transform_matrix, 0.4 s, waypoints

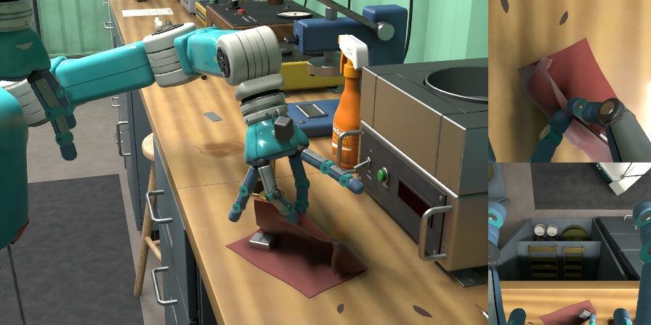R 455 -65 1086, 0 0 -100, 0 100 0, 126, tips 0 -73 123, 72 0 123, 0 72 123, -72 0 123. L 689 157 954, 43 -18 -88, -9 -98 16, 0, tips 0 7 123, 98 0 106, 0 -6 121, -100 0 105. Camera 1034 -528 1345, -48 79 -38, 85 52 -1
right matrix: -1.000 -0.001 0.000 0.455 -0.001 1.000 0.001 -0.065 0.000 0.001 -1.000 1.086; gripper: 0.126; thumb: 0.000 -0.073 0.123; index: 0.072 0.000 0.123; middle: 0.000 0.072 0.123; ring: -0.072 0.000 0.123
left matrix: 0.899 -0.086 0.430 0.689 -0.008 -0.983 -0.181 0.157 0.438 0.159 -0.885 0.954; gripper: 0.000; thumb: 0.000 0.007 0.123; index: 0.098 0.000 0.106; middle: 0.000 -0.006 0.121; ring: -0.100 0.000 0.105

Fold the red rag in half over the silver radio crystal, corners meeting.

left matrix: 0.917 -0.059 0.394 0.669 -0.006 -0.991 -0.135 0.134 0.398 0.122 -0.909 0.945; thumb: 0.000 0.004 0.122; index: 0.098 0.000 0.107; middle: 0.000 0.002 0.117
